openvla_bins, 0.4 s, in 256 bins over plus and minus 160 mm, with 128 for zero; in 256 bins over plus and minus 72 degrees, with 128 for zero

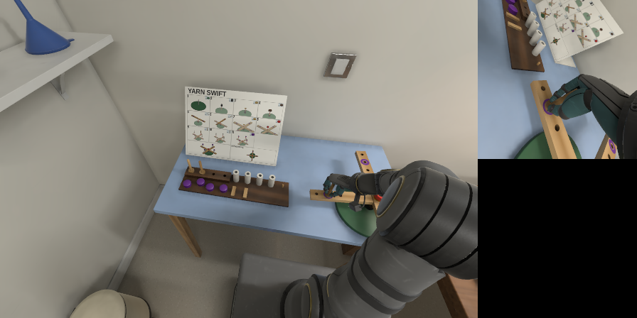R 317 118 670, 3 65 76, -47 -66 59, 2, tips 13 33 104, 18 50 106, 3 44 104. Base. Camera 682, 0 -65 -76

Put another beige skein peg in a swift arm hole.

128 110 106 128 128 128 78 128 117 128 128 136 128 128 140 129 128 128 128
